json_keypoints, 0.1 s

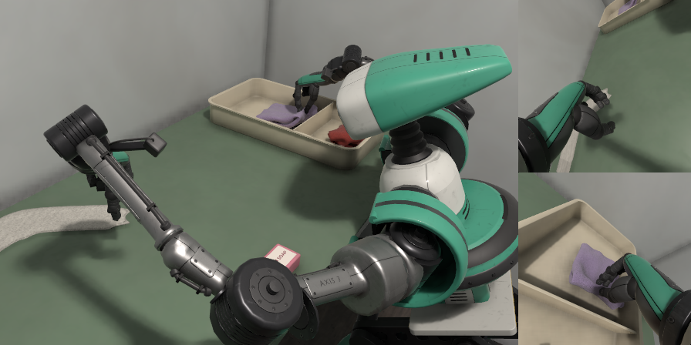R 493 -457 57, 11 -3 -99, 96 -24 11, 1, tips 9 37 125, 24 51 126, 6 56 127, -10 43 56, -22 42 51. L 614 300 146, -1 -2 -100, -40 92 -1, 36, tips 15 -21 124, 24 -72 125, 6 -73 125, -10 -41 66, -21 -39 60. Base. Camera 170 861 644, 27 -81 -52, -93 -36 6
{"right": {"points": [480.0, -453.4, 176.1, 482.6, -454.1, 55.7, 503.2, -459.2, 58.0], "thumb": [8.7, 37.0, 124.9], "index": [23.9, 51.2, 125.8], "middle": [5.9, 55.7, 127.1], "ring": [-9.8, 42.6, 55.9], "little": [-21.9, 41.9, 50.9]}, "left": {"points": [614.9, 302.2, 265.6, 602.9, 325.8, 145.2, 625.2, 274.1, 146.0], "thumb": [15.0, -21.1, 124.2], "index": [23.6, -72.2, 125.4], "middle": [6.3, -72.8, 125.0], "ring": [-9.9, -40.6, 66.0], "little": [-21.0, -39.3, 59.6]}, "base": [0.0, 0.0, 0.000]}

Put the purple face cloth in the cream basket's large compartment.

{"right": {"points": [469.0, -450.8, 164.9, 471.8, -451.6, 44.5, 491.1, -456.4, 46.7], "thumb": [16.5, 59.9, 116.8], "index": [21.0, 41.5, 122.4], "middle": [5.9, 44.0, 121.2], "ring": [-10.7, 42.1, 56.1], "little": [-21.5, 41.9, 51.0]}, "left": {"points": [615.0, 302.2, 265.8, 603.0, 326.0, 145.4, 625.5, 274.0, 146.2], "thumb": [15.1, -20.9, 124.3], "index": [24.1, -71.8, 124.7], "little": [-21.6, -39.4, 59.1]}, "base": [0.0, -0.1, 0.001]}
